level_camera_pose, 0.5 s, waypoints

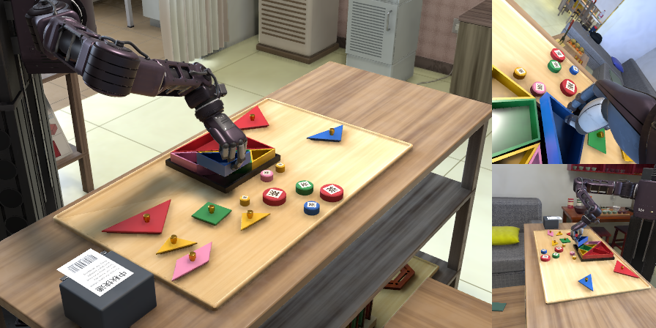R -36 770 1318, 1 100 -2, 75 -2 -66, 0, tips 13 33 103, 20 42 105, 5 42 105, -8 35 47, -18 35 43. Base. Camera 838, -1 51 86, 100 1 0
R491692579501600498575498434000t500500500i500500500m500500500r500500500l500500500 B500500500

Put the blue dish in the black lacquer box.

R491699580501600498575498434000t506534477i494481489m498482488l501499501
